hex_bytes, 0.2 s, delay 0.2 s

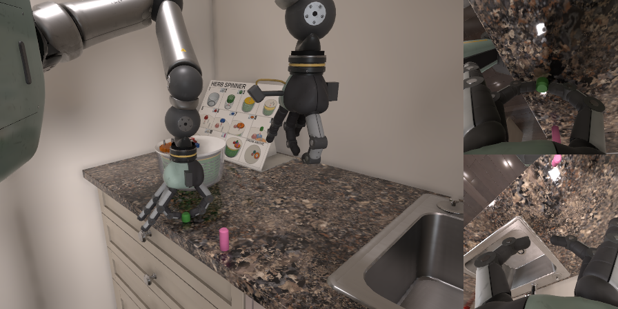R 118 187 546, -2 100 0, -22 -1 98, 30, tips 0 -25 129, 23 103 129, 0 22 131, -23 102 130. L -120 377 686, -5 100 -1, 93 5 36, 17, tips 0 21 129, 23 -97 134, 0 -14 130, -23 -94 136. Base. Camera 386, -1 31 95, 100 2 0

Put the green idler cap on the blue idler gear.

800800800800800800C1E80080080080080080080080080080080080097488A6057EF7ED58EFA8800800800800800800800800800800800800800800800
